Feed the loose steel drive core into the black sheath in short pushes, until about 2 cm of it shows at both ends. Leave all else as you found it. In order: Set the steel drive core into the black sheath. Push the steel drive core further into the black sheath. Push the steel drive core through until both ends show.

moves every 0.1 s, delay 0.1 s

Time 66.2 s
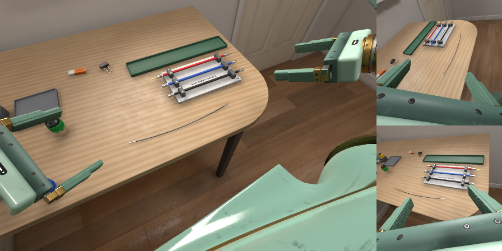C557 R555570336430552549559502581109e631531248 L452576289546545576563544436110e390582192

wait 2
R499501499498500500500
R497504499495501500500e501499506
R496507499492502501500e501500509
R494510497489502501500e502499512
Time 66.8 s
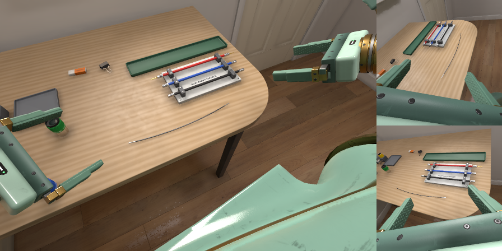C557 R554571336431554548560506580109e631531249 L452576289546545576563544436110e391582192

R493513497486503500500e502498518 L500499499
R493515497484504500500e502497520
R493517496482506499500e501497522
R492519496480509498500e501497525
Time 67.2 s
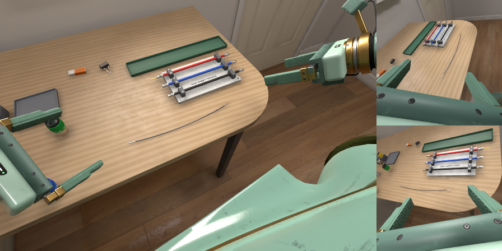C557 R551577334433564538564524573109e632530256 L452576289546545576563544436110e390582192

R493519497479511497500e500498528
R494521498478513496500e499498531
R495521499479516495500e497499532
R495520501480519494500e495501534
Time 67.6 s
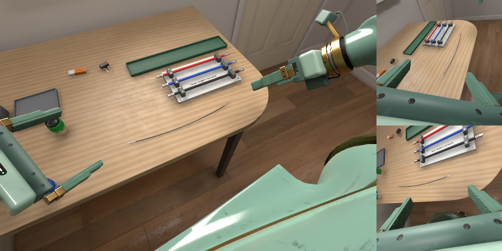C557 R548586333443578526577540550109e632530268 L452576289546545576563544436110e390582192

R495520502482522493500
R495519504484524493500
R495517506487525494500
R494516507490527494500
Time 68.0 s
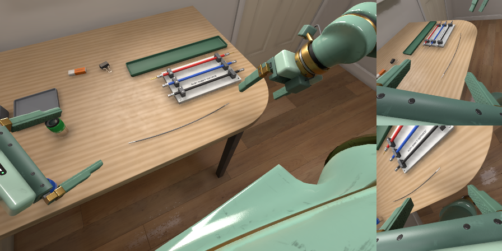C557 R546595335459589520591539511109e629530283 L452576288546545576563544436110e390582192

R493514508492528495500
R491512510494528497500
R490510510497527498500
R490508509499527499500
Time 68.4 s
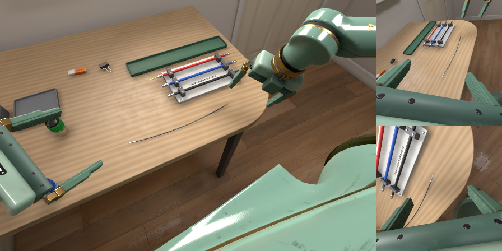C557 R543601339475594524589532468109e623533297 L452576288546545576563544436110e390582192

R489506509500526501500
R488505509501524502500
R489504508502521503500
R490503506502518504500
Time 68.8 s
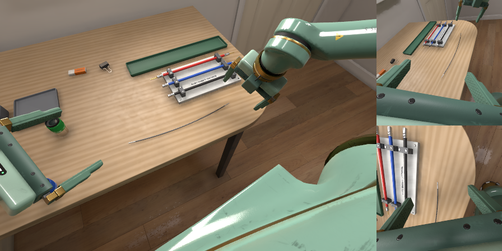C557 R537604343485593533568534435109e615537309 L452576288546545576563544436110e391582192

R491501505502515504500
R492500504502512503500
R494501503502509502500
R496500501501506502500
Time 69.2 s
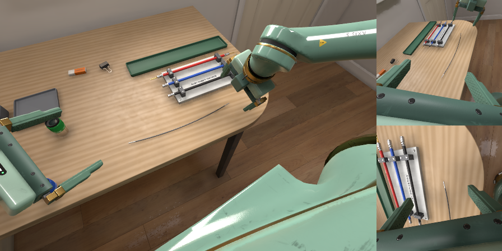C557 R534605345487592537554538425109e612539313 L452576289546545576563544436110e390582192

R498500500
hold
hold
R500500499500500500460
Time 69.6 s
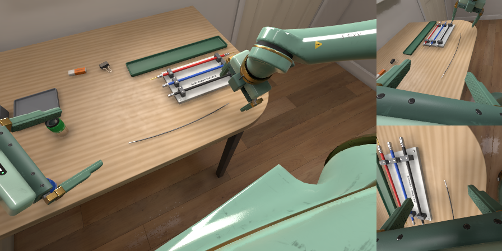C557 R533605345487591538551539423109e610540314 L452576289546545576563544436110e390582192

R496506498495499498460
R492513497490498497460
R490517497488498496460
R490518496487499495469
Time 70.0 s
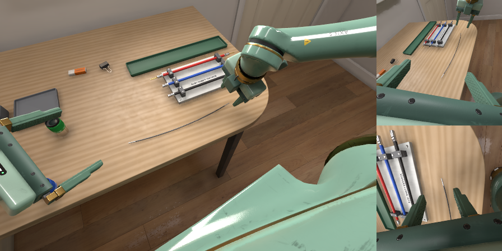C557 R531609344489595529553530421040e608541317 L452576288546545576563544436110e391582192

R489518496486498495500
R489518496485498495500
R490516496487498495500
R491514496489498496500
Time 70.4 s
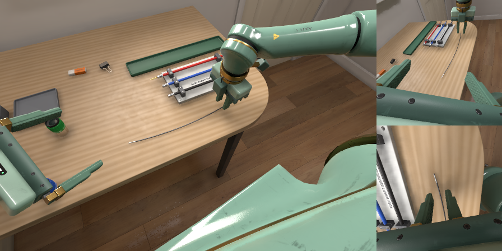C557 R526617342497600508557508418024e598545324 L452576288546545576563544436110e390582192

R495513497493499498500
R499512499
R501509500
R501507500
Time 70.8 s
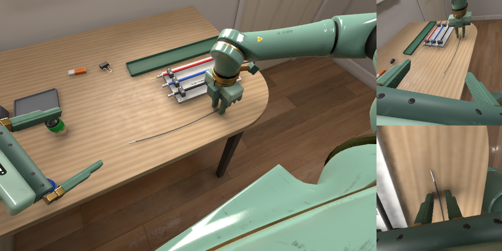C557 R524623342500600499558499419024e592548327 L452576289546545576563544436110e390582192

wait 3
R500500499
hold
hold
R500499500500500500476
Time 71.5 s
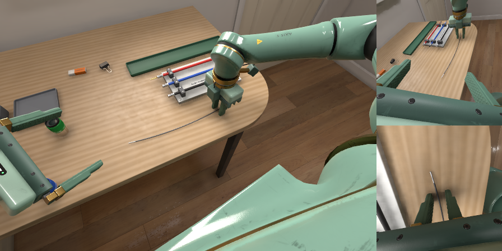C557 R524624342500600500558500419024e592549327 L452576289546545576563544436110e390582192

hold
hold
hold
R499498499
R496490500501501500500
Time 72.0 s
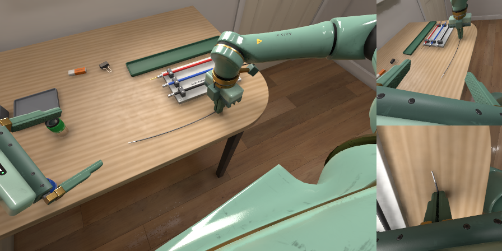C557 R524624342500600500558500419002e592549327 L452576288546545576563544436110e390582192

R491481501
R479475501500502501500
R466474502500504501500
R457480503501505500500
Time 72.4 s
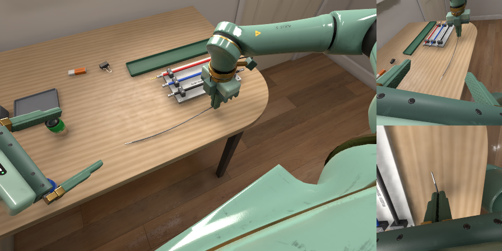C557 R517615342499600500556501417002e586547330 L452576289546545576563544436110e390582192

R453488503501504500500
R451494503501504501500
R451498503501504501500
R451500503501503501500
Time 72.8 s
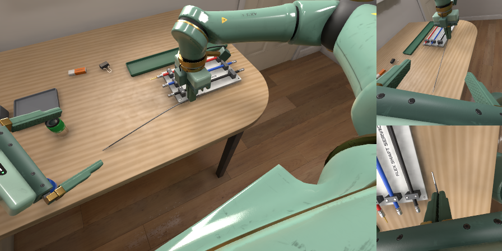C557 R500611343500600501551501414002e572548335 L452576289546545576563544436110e391582192

R452503503501502501500
R451507503501503501500
R455511503501503501500
R471515502501502501500
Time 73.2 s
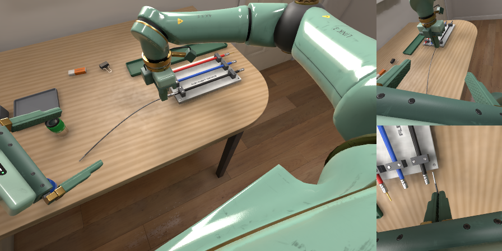C557 R478612344499600502547502412002e550551337 L452576289546545576563544436110e390582192

R489516501
R498510500
hold
R501500500
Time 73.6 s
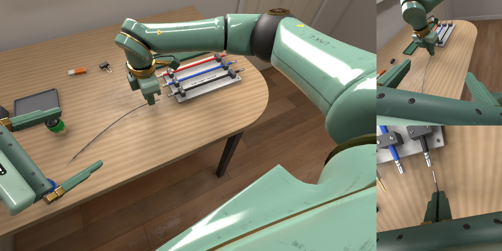C557 R470618344499600503546503411002e542554335 L452576288546545576563544436110e390582192

R501500500
hold
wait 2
R501499500
hold
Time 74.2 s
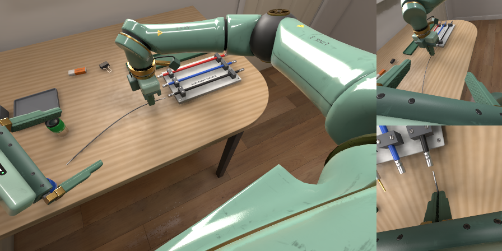C557 R470618344499600503546503411002e543554335 L452576288546545576563544436110e391582192

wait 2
R501499501
R503499503
R504500503
R504500502
